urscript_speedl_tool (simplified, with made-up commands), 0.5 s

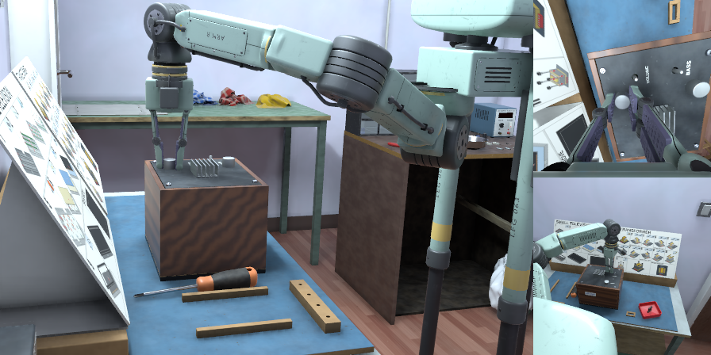R -171 253 1166, 0 100 0, 99 0 12, 22. Base. Camera 441, 1 24 97, 100 -4 0

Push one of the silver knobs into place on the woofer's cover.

speedl(in_tool([0.062, 0.033, -0.054, 0.00, -0.01, -0.30]), a=5)
rq_move(255)
set_base([0.000, 0.000, 0.000])
